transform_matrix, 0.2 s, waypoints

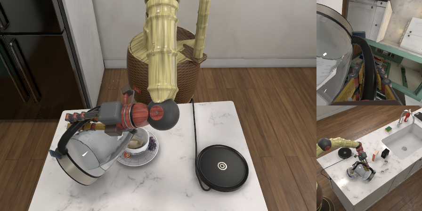R 662 259 246, 50 -80 -32, 46 -7 88, 17. Camera 833 767 788, -51 -49 -71, -70 72 0
matrix: 0.729 0.463 0.504 0.662 0.595 -0.065 -0.801 0.259 -0.338 0.884 -0.323 0.246; gripper: 0.017

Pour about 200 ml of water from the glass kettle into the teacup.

matrix: 0.733 0.453 0.508 0.658 0.599 -0.075 -0.797 0.262 -0.323 0.888 -0.326 0.250; gripper: 0.000
